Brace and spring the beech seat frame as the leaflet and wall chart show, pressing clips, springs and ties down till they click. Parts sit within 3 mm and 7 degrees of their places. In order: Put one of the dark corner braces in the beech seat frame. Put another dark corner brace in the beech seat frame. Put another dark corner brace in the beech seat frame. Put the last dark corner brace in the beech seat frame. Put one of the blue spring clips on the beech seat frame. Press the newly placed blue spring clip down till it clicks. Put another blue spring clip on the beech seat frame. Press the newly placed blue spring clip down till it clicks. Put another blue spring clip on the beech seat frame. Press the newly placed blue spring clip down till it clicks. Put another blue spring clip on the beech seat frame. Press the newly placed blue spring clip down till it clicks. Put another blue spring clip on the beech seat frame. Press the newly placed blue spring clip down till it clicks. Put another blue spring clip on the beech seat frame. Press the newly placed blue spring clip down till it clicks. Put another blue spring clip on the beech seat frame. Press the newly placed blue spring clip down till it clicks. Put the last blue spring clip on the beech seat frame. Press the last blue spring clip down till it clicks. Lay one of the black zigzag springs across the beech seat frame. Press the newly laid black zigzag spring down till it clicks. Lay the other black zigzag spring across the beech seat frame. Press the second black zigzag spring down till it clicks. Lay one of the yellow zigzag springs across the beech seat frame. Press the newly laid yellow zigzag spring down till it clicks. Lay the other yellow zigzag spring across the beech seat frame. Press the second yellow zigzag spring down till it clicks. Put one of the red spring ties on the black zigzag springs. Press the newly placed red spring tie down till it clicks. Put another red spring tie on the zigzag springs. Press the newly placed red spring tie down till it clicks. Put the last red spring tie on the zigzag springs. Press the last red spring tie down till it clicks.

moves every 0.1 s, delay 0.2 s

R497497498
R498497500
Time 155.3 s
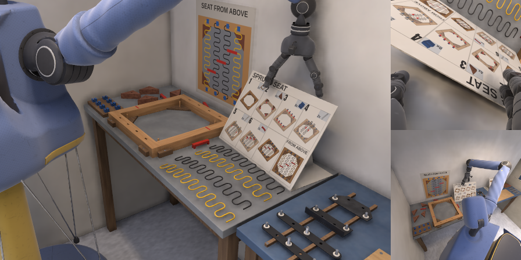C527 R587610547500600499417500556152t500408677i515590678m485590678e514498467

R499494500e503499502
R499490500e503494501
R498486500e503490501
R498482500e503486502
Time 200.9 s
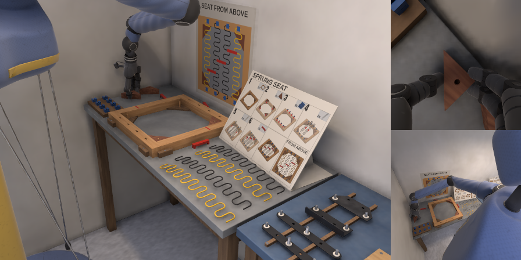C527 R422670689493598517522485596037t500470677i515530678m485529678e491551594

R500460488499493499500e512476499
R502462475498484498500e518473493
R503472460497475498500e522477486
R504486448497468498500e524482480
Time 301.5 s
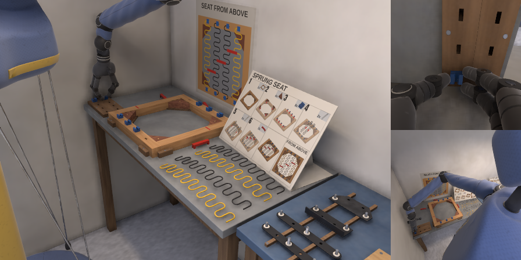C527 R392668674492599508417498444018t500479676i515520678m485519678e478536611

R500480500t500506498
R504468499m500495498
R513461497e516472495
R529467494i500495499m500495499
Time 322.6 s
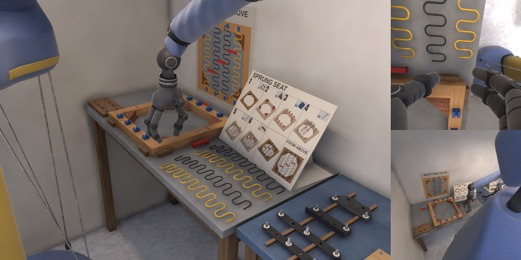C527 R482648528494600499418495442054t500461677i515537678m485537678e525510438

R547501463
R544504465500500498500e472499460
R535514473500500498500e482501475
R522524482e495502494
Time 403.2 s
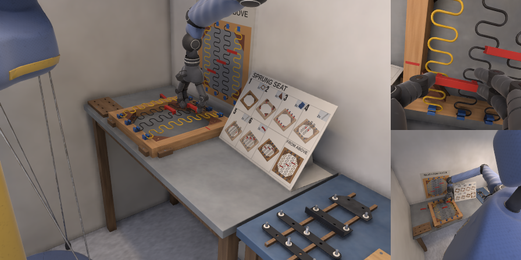C527 R499652599500600500432500574065t500455676i515540678m485546678e537523508

R499504500t500502500m500497500
Rt500499500i500501500m500501500
Rt500498500i500502500m500502500
Rt500497500i500504500m500503500
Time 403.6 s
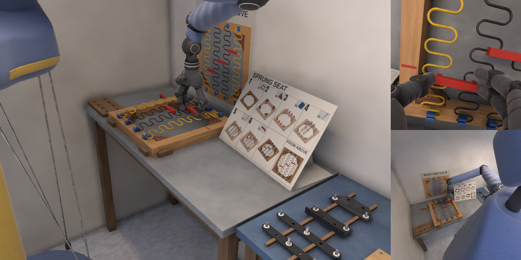C527 R499655599500600500433500574066t500454676i515540678m485547678e537524508

Rt500496500i500505500m500504500
Rt500497500i500505500m500503500
Ri500506500m500499500
hold
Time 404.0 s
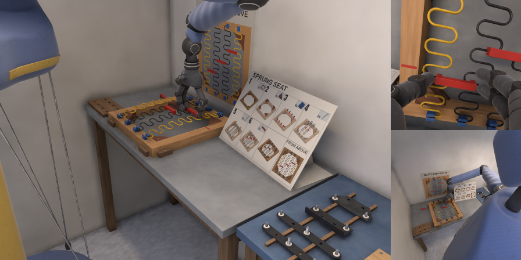C527 R499655599500600500433500574073t500451676i515543678m485550678e537524508

hold
R499491500
R499484500t500504501i500496501m500496500
R500485501500493500500t500512501i500488501m500488500
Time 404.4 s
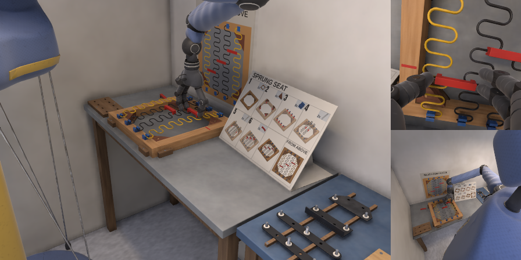C527 R499654599500600500433500574076t500450676i515548678m485549678e537524508

R501490501500485500500t500512500i500488500m500488500e501492500
R503494503500475499500t500512500i500488500m500488500
R504497504499467499500t500511500i500488500m500488500
R505498505499463500500t500504499i500497499m500498499
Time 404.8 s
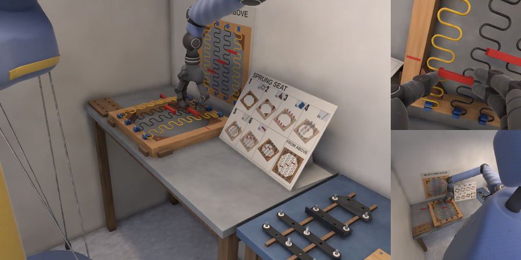C527 R500650599500600501422499562055t500461677i515538678m485538678e537521507

R505499505500462500500t500503500i500497500m500497500e500494505
R505499504500463499500t500502500i500498500m500498500
R504498504500463499500t500506499i500495499m500495499
R504498504500462500500t500501500i500499500m500499500
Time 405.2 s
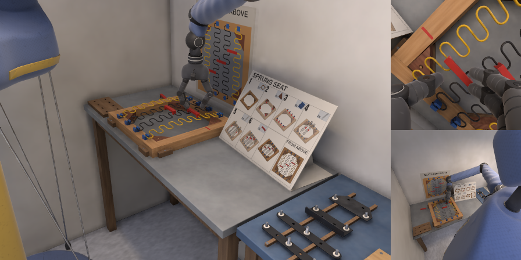C527 R503650601500600500401500512041t500468677i515531678m485532678e538519510

R505498504500463500500t500504499i500497499m500497499e500495504
R505498504500470499500t500499500i500499500m500498500e500495505
R503498503500477499500t500502500m500499500e500497503
R500499501500487500500t500499501i500500501m500499501
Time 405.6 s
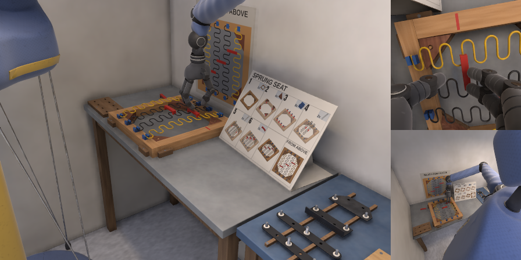C527 R505649603500600500409500458034t500472676i515528677m485529678e538517512

hold
Rt500499500
hold
hold
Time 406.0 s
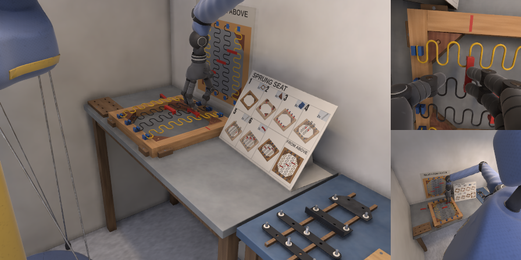C527 R506650604500600500417500444034t500471677i515528678m485527678e538516513

R499502500
R499506500
R499507500
R499505500
R499505500
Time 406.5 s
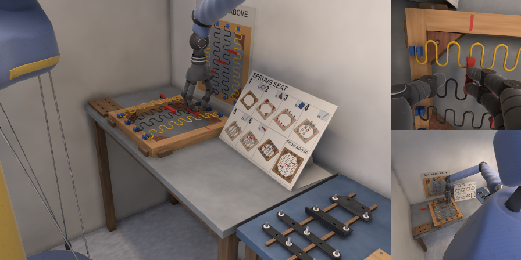C527 R506652604500600500417500444034t500471676i515527678m485527678e537517513

R499508500m500501500
hold
R500506500i500501501
R500500500
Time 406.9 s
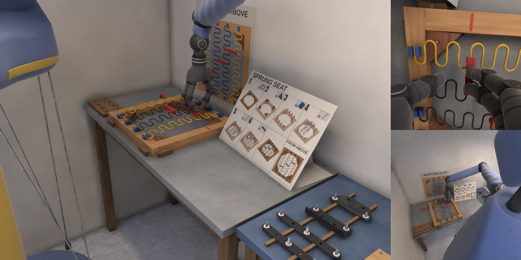C527 R506652604499600499417499444033t500471676i515527677m485527677e537517514

R499494500i500501501
R498493499m500501501
Rm500500501
R498497499i500499500m500499500
